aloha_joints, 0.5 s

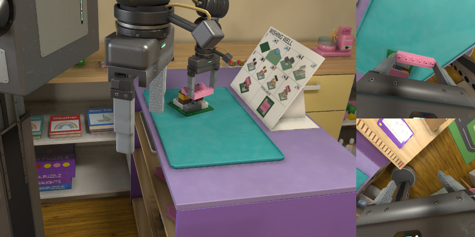R joints 145 45 -133 114 -75 33 149, 451 -368 1191, 0 0 -100, 0 -100 0, 110. L joints 99 70 -121 120 -68 -9 -75, 376 454 907, 0 0 -100, -52 -85 0, 95. Torso joints 790. Base. Camera 610 -820 1437, -21 87 -45, 96 26 5
[1.722, 1.228, -2.120, 2.088, -1.186, -0.154, -1.305, 0.86, 2.529, 0.782, -2.319, 1.996, -1.317, 0.573, 2.608, 1.00, 0.790, 0.000, 0.000, 0.000]

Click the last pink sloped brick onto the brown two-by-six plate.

[1.816, 1.554, -2.066, 2.038, -1.344, -0.111, -1.772, 0.79, 2.527, 0.781, -2.320, 1.993, -1.317, 0.573, 2.606, 1.00, 0.790, 0.000, 0.000, 0.000]
